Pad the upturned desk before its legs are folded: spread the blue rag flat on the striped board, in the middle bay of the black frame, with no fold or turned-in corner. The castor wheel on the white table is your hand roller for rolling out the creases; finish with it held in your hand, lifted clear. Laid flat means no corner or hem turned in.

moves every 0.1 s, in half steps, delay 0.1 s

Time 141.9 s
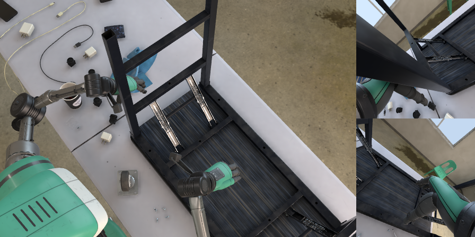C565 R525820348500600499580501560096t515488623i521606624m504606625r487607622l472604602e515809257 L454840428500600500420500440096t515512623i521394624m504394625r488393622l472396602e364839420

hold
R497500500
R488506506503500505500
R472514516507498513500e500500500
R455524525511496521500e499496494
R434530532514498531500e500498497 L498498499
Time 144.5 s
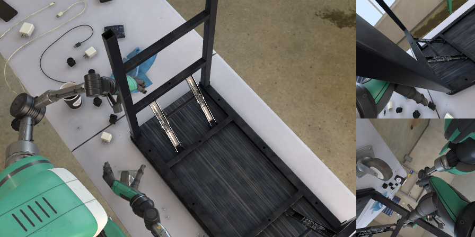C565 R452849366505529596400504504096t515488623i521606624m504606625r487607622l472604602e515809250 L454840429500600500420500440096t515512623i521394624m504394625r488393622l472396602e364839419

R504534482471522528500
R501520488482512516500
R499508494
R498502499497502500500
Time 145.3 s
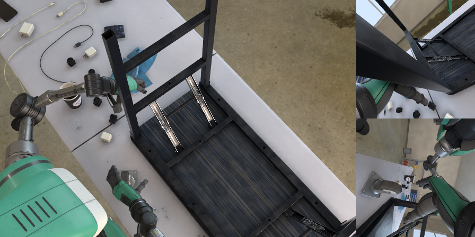C565 R453859362512553584404485524096t515488623i521606624m504606625r487607622l472604602e514809250 L454840429500600500420500440096t515512623i521394624m504394625r488393622l472396602e364839419

R494502501504494495500t500512501i500488501m500488500r500488500l500492504 L440498544500504500500
R493504502502492494500t500515501i500486500m500488500r500488500l500492504 L424498558500506500500
R493504502502490494500t500511500i500490500m500488500r500489500l501492503 L425498563501510498500e417472473
R493502502502490494500t500513501i500494501m500496500l501494503 L436504569501512498500e456512478
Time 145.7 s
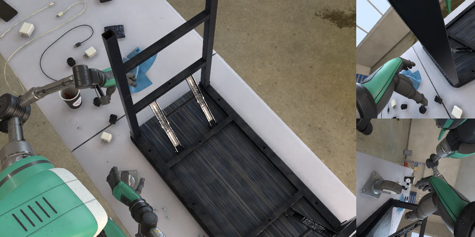C565 R452860362510551585403487519078t515500624i521592625m504595625r488595622l472597606e515809251 L442840437499600500418499443096t515512623i521394624m504394625r488393622l472396602e349833417

R493504502501492496500t500502500i500498500m500499500r500499500l500501500 L457520581500514500500e489528489
R495506503501492496500m500498500r500499500l500498501 L480530591500516500500e506516499
R495504503502490494500 L499534593501518498500
R493504499502490494500 L507540592501518498500
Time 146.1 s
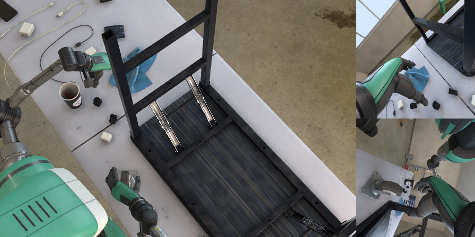C565 R451860363507550586401491513066t515508625i521587625m504589625r488589622l473592608e515807253 L433844454501600500412500452096t515512623i521394624m504394625r488393622l472396602e344835414

R494504501502492494500 L513540591503518500500
R493504502502492494500 L518542590503518500500
R493504502502490494500 L525548585503514500500
R493504502501490496500 L531556577503510500500
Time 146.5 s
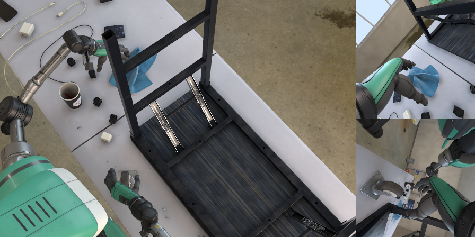C565 R449861363503548588400495506066t515506624i521587625m504587625r488588622l473590609e515806256 L435852474501600500406501465096t515512623i521394624m504394625r488393622l472396602e355839417

R493504502501492496500 L539562566503506500500
R493504502502492494500 L545564556503504500500
R496504502502494497500 L541554542
R497502500501494498500 L531538529502500501500
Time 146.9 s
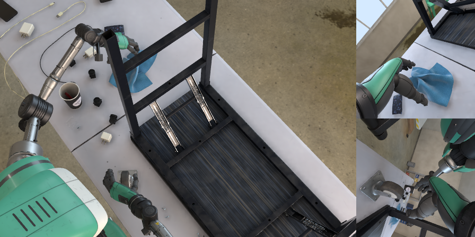C565 R448862364499547588400499499066t515506624i521587625m504587625r488588622l473590609e514804258 L443865489502600500405502470096t515512623i521394624m504394625r488393622l472396602e371841420

L516518515
L505504504
hold
hold
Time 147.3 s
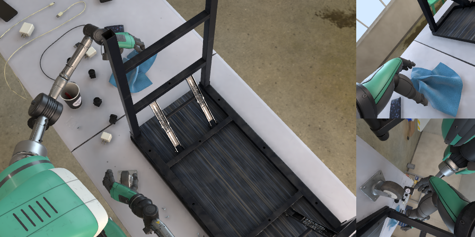C565 R447863364497547588400500496066t515506624i521587625m504587625r488588622l473590609e514804259 L447871493502600500405502470096t515512623i521394624m504394625r488393622l472396602e378841420

hold
hold
R499516502 L501514498
R499534502 L501530496
R499546502500502500500 L501544496
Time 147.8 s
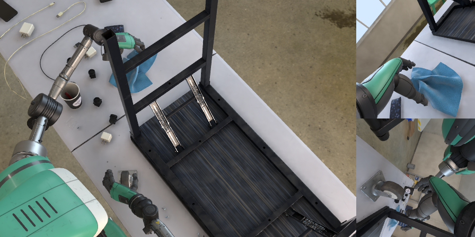C565 R447864364497547588400500496066t515506624i521587625m504587625r488588622l473590609e515805260 L447872493502600501405502470096t515512623i521394624m504394625r488393622l472396602e378841420

R502550501 L501546498
R500552500 L501546498
R500552500 L500544500
R500550500 L500542500
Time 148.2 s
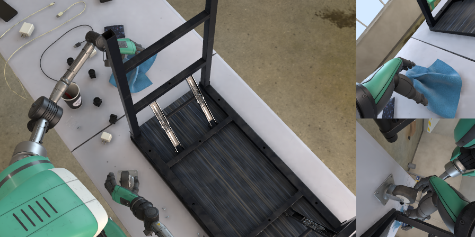C565 R447875364497547588400500497066t515506624i521587625m504587625r488588622l473590609e516815261 L447882492502600500405502470096t515512623i521394624m504394625r488393622l472396602e377845419

R500548500 L500540500
R501540498 L500532500
R501528498 L500524500
R500514500 L498512499
